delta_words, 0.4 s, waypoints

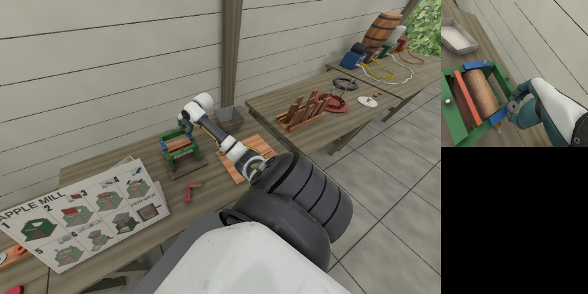R -169 566 561, 0 100 2, -86 -1 51, 20, tips 14 30 124, 24 64 125, 6 65 125, -10 43 56, -22 41 51. Base. Head -50 51. Camera 1495, 1 79 62, 100 -1 0

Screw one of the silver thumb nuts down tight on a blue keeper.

R left 1 down 1 cw 7 close 15t502520493i499491497m501490496r500500500l501499501 B500500500 E500500
